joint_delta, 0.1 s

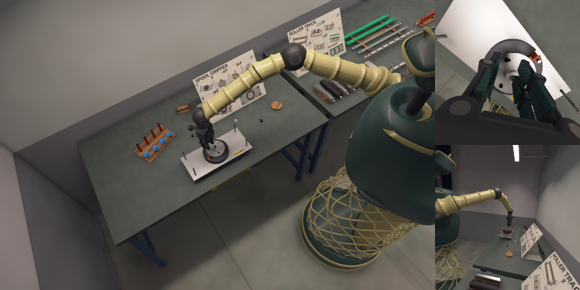R joints 114 -15 38 60 -34 -62 48, 848 238 1001, 0 0 -100, -2 -100 0, 30. Torso joints 707. Base. Camera 266 916 2289, 34 -44 -83, -88 -47 -11

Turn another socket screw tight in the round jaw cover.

R490493486475515496543500 B500500500
